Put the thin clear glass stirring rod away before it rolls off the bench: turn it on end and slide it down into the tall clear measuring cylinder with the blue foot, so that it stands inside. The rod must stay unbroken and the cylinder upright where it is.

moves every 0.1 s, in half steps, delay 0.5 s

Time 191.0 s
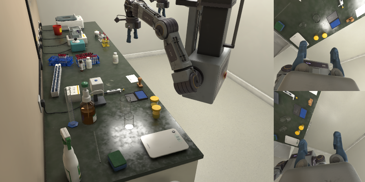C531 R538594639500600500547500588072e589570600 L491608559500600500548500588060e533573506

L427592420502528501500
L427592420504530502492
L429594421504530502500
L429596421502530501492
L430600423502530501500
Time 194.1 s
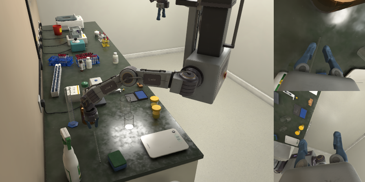C531 R538594639500600500547500588072e589570600 L440713502504600507595494530019e492628491

L500516500
L502516501500500500483
hold
L502500501
L507498503501500498506
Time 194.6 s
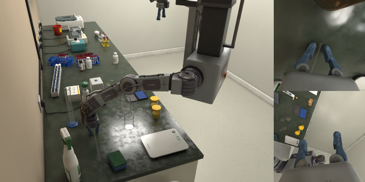C531 R538594639500600500547500588072e589570600 L440722502504600507595494530017e492636489

hold
hold
hold
hold
L498498499500500500485
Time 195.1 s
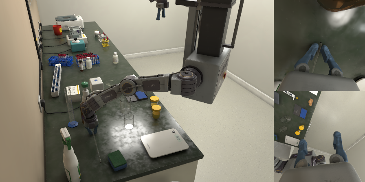C531 R538594639500600500547500588072e589570600 L439722502503600506595495530004e492636489

L500494500
L500490500
L500484500
L500478500
L500474500
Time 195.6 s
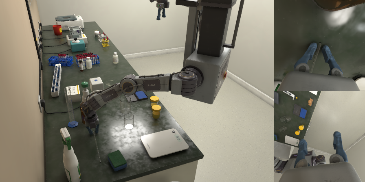C531 R538594639500600500547500588072e589570600 L439722502504600506595495530015e492636489

L500476500
L500482500
hold
hold
L500498500
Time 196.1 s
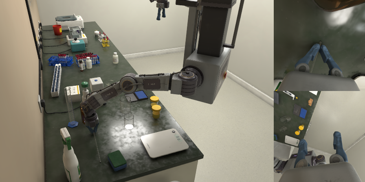C531 R538594639500600500547500588072e589570600 L439719502503600506595495530000e492632490

hold
hold
hold
L500500500500500500518
hold
hold
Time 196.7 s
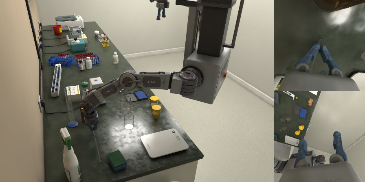C531 R538594639500600500547500588072e589570600 L439716502504600506595495530000e492630490

hold
hold
hold
L500504500497500501500
L500512500493500506500
L500524500490500507500
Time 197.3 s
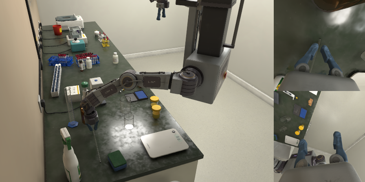C531 R538594639500600500547500588072e589570600 L439716502504600506595495530018e492630490

L500534500490500507500
L499536497492500503500
L498532499
L498522499
hold
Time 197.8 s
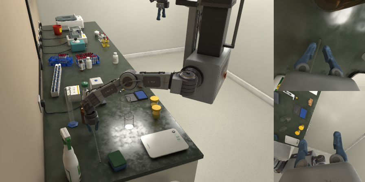C531 R538594639500600500547500588072e589570600 L439718502501600503595498530018e492630492

L501512498500500500491
L501512498500500500491
L501512498500500500491
hold
L504512500500500500494
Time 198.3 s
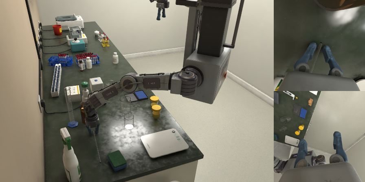C531 R538594639500600500547500588072e589570600 L439722502500600500595500530018e493635493

hold
hold
hold
hold
hold
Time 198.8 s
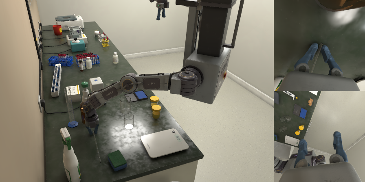C531 R538594639500600500547500588072e589570600 L439722502500600500595500530005e493635493

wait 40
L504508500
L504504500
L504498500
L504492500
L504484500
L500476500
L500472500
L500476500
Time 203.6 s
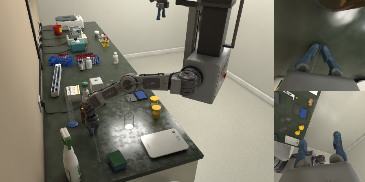C531 R538594639500600500547500588072e589570600 L439722502500600500595500530005e493635493

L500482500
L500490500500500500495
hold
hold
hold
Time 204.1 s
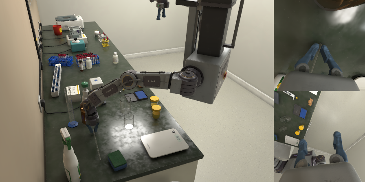C531 R538594639500600500547500588072e589570600 L439718502500600500595500530005e493630494

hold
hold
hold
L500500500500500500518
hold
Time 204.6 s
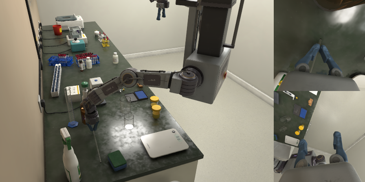C531 R538594639500600500547500588072e589570600 L439717502500600500595500530000e493628494

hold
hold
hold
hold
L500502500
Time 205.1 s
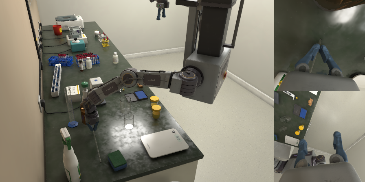C531 R538594639500600500547500588072e589570600 L439717502500600500595500530002e493628494

L501512498
L502524496500498500500
L503530495
L502530496
L499526497
L500520500
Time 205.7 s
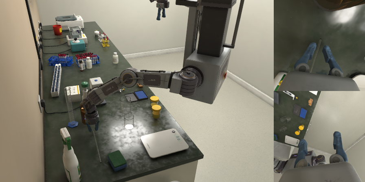C531 R538594639500600500547500588072e589570600 L439717502500600500595500530018e493629494

L500512500
L500512500500500500491
L500512500500500500491
L500512500500500500491
hold
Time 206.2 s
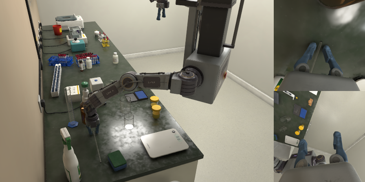C531 R538594639500600500547500588072e589570600 L439722501500600500595500531018e493634493

L500512500
L502512501500500500488
hold
hold
L504510500
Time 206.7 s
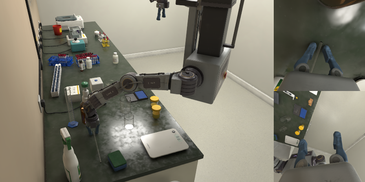C531 R538594639500600500547500588072e589570600 L439722501500600500595500531012e493634493

hold
L504508500
L504504500
L504498500
L504492500
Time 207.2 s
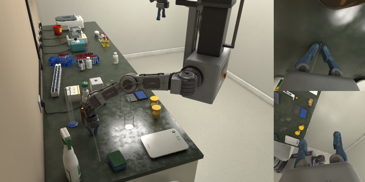C531 R538594639500600500547500588072e589570600 L439722501500600500595500531005e493635492

L502484501
L500474500
L500472500
L500476500
L500482500
hold
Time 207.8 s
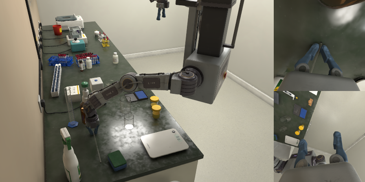C531 R538594639500600500547500588072e589570600 L439721501500600500595500531004e493633493

hold
hold
hold
L500488500
L500474500
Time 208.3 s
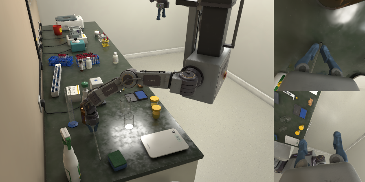C531 R538594639500600500547500588072e589570600 L439717501500600500595500531004e493628494

L497450501504498502500
L497430503507496503500
L494406504515492505500
L490388507525488507500
L486376507533484511500
L483374508537482515500
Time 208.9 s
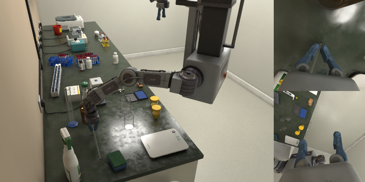C531 R538594639500600500547500588072e589570600 L439714501500600500595500531004e493625494

L482372509541482517500
L480368510542482519500
L477364511542482519500
L474362512541482521500
L472360513540484523500
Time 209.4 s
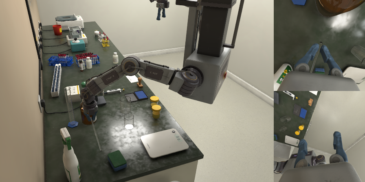C531 R538594639500600500547500588072e589570600 L437690502492598517592501540004e496606489

L471360515540484523500
L469360514537484524500
L466362515539484525500
L466364515538486528500
L464368516538486528500
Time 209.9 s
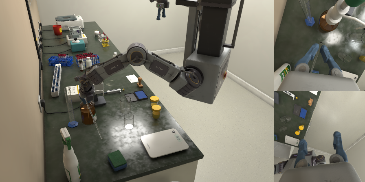C531 R538594639500600500547500588072e589570600 L433665504476588541586500551004e503590478

L463372518537486530500
L460378519537486530500
L460386519537486530500
L459394521536488532500
L459404521536488532500
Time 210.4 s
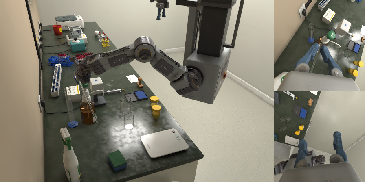C531 R538594639500600500547500588072e589570600 L426635508456568559580500560004e510583469

L459414523533488533500
L458428525533488533500
L457442526531490532500
L456460528529492529500
L458476529524494524500
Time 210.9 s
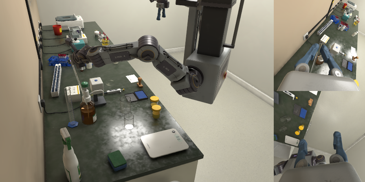C531 R538594639500600500547500588072e589570600 L418611512438539568574500567004e512582465

L463492527516494518500
L469504523508496510500
L481508518
L489508510
hold
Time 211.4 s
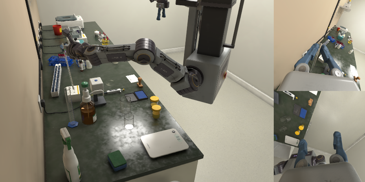C531 R538594639500600500547500588072e589570600 L409597517428509569569500572004e506587467

hold
hold
L500500500
hold
hold
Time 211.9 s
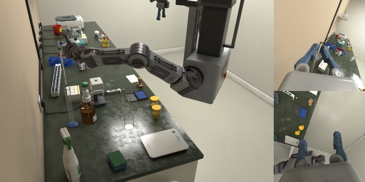C531 R538594639500600500547500588072e589570600 L404597521426500567567500574004e503592470

L503512499
L503522499499500502500
L503534499
L503538499
L500546500
L500554500
L500570500
L500584500
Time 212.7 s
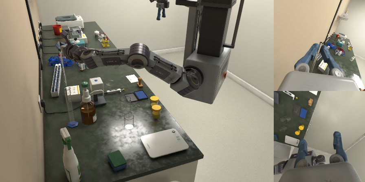C531 R538594639500600500547500588072e589570600 L404599521426500567567501574004e503592470

L500598500
L500604500
L500608500
L502608501
L500608500
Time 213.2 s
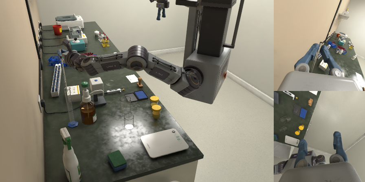C531 R538594639500600500547500588072e589570600 L404613521426500567567501574004e500596470

L500606500
L500600500
L500592500
L501574498
L501556498
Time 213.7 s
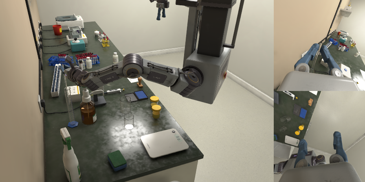C531 R538594639500600500547500588072e589570600 L404633521426500567567501574004e495607471

L500536500
L500524500
L500514500
L500506500
hold
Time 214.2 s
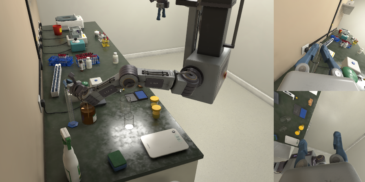C531 R538594639500600500547500588072e589570600 L404652521426500567567501574004e492620473

hold
L500500500500500500530
hold
hold
hold
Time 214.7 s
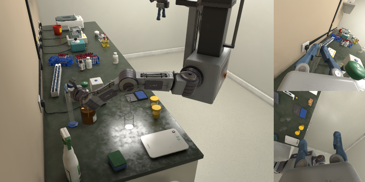C531 R538594639500600500547500588072e589570600 L405656521426500567567501574004e492622474

hold
hold
hold
hold
L503498499500500500514
L511490490
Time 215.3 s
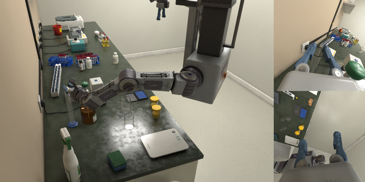C531 R538594639500600500547500588072e589570600 L405656521426500567567501574025e492622474

L524478478
L543466460
L558458445
L572456436
L572460434
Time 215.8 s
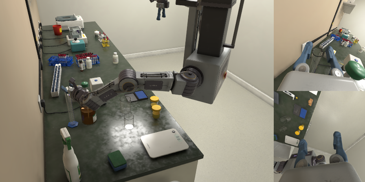C531 R538594639500600500547500588072e589570600 L405656521426500567567501574036e492621473

L563468445
L548476458
L527486475
hold
hold
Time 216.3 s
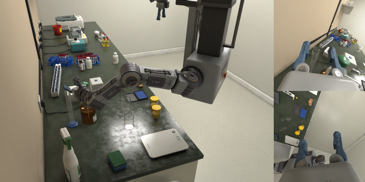C531 R538594639500600500547500588072e589570600 L415649511426500567567501574050e496607464

hold
hold
hold
hold
hold
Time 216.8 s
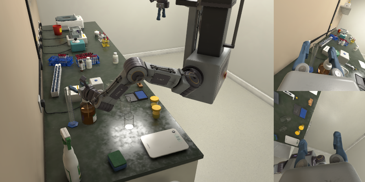C531 R538594639500600500547500588072e589570600 L423645504426500567567501574050e500602459

hold
hold
hold
hold
hold
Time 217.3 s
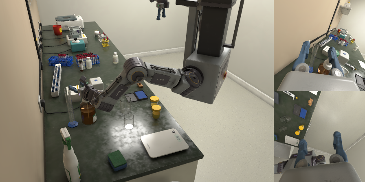C531 R538594639500600500547500588072e589570600 L423645504426500567567501574050e500602459

hold
hold
hold
hold
hold
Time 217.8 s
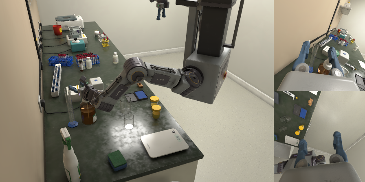C531 R538594639500600500547500588072e589570600 L423645504426500567567501574050e500602459

done
